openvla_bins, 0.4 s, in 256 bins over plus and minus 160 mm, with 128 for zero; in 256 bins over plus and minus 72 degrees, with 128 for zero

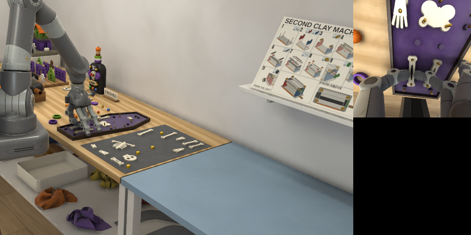R -453 37 2074, -6 94 33, 75 26 -60, 8, tips 0 -17 158, 30 114 165, 0 14 160, -30 111 167. Base. Camera 786, 7 -94 -34

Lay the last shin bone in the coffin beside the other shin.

127 128 128 128 128 128 6 128 128 128 128 128 128 128 129 129 128 128 128 128 128 128
